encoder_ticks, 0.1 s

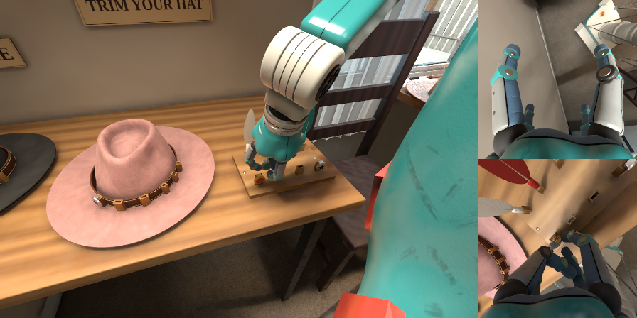R joints 49 72 -93 136 33 -77 -53, 287 -338 74, 24 -20 -95, -76 58 -31, 0, tips 0 23 85, 17 0 124, 0 18 123, -19 0 124. L joints 62 93 -36 113 -72 106 -50, 362 415 415, 0 0 -100, 0 -100 0, 126, tips 0 73 123, 73 0 123, 0 -73 123, -73 0 123. Torso joints 527. Base. Head -50 40. Camera 131 -65 350, 49 -58 -65, -76 -65 0
2609,2864,991,3598,2429,1173,1446,0,0,23,85,17,0,124,0,18,123,-19,0,124,2751,3102,1639,3330,1233,3258,1483,126,0,73,123,73,0,123,0,-73,123,-73,0,123,527,0,0,2048,1484,2507

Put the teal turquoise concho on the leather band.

2647,2736,1029,3532,2500,1099,1485,0,0,23,84,10,0,121,0,17,123,-11,0,120,2751,3102,1639,3329,1233,3258,1483,126,0,73,123,73,0,123,0,-73,123,-73,0,123,527,0,0,2048,1486,2506
